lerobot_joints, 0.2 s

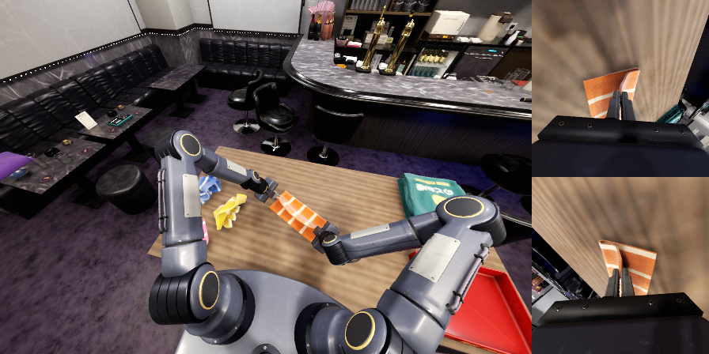R joints 26 64 28 135 24 -63 64, 420 -130 73, 63 8 -78, -73 43 -54, 3. L joints 15 58 14 97 9 9 33, 550 92 73, 31 -49 -82, 73 -43 53, 3. Torso joints 589. Base. Camera 49 19 819, 63 16 -76, 25 -97 0
{"right_j1.pos": 25.9, "right_j2.pos": 64.4, "right_j3.pos": 28.5, "right_j4.pos": 134.6, "right_j5.pos": 24.3, "right_j6.pos": -62.8, "right_j7.pos": 63.6, "right_grip.pos": 3, "left_j1.pos": 15.0, "left_j2.pos": 58.3, "left_j3.pos": 13.8, "left_j4.pos": 97.0, "left_j5.pos": 9.5, "left_j6.pos": 8.8, "left_j7.pos": 33.3, "left_grip.pos": 2, "t1.pos": 589.1, "forward.pos": 0.0, "left.pos": 0.0, "turn_left.pos": 0.0}

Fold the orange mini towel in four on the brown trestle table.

{"right_j1.pos": 24.5, "right_j2.pos": 70.6, "right_j3.pos": 26.1, "right_j4.pos": 134.9, "right_j5.pos": 19.9, "right_j6.pos": -71.3, "right_j7.pos": 66.0, "right_grip.pos": 6, "left_j1.pos": 22.2, "left_j2.pos": 60.8, "left_j3.pos": 19.2, "left_j4.pos": 99.7, "left_j5.pos": 7.2, "left_j6.pos": 3.6, "left_j7.pos": 28.7, "left_grip.pos": 0, "t1.pos": 589.1, "forward.pos": 0.0, "left.pos": 0.0, "turn_left.pos": 0.0}
